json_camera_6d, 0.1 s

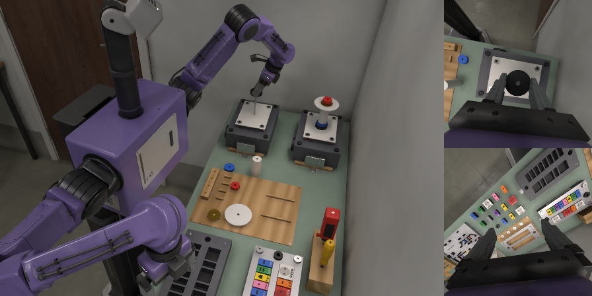R -109 278 768, -1 75 67, 68 -48 55, 94. L 149 -246 1567, -41 59 69, 28 -64 72, 47. Base. Camera 1092, 1 -75 -66
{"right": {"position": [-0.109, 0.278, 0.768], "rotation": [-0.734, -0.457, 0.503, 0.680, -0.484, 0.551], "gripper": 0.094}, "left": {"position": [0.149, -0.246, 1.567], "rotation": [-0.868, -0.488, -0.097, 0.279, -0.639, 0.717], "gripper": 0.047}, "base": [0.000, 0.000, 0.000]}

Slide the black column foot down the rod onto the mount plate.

{"right": {"position": [-0.109, 0.278, 0.768], "rotation": [-0.734, -0.457, 0.503, 0.680, -0.484, 0.551], "gripper": 0.094}, "left": {"position": [0.149, -0.225, 1.585], "rotation": [-0.868, -0.487, -0.097, 0.279, -0.639, 0.717], "gripper": 0.037}, "base": [0.000, 0.000, 0.000]}
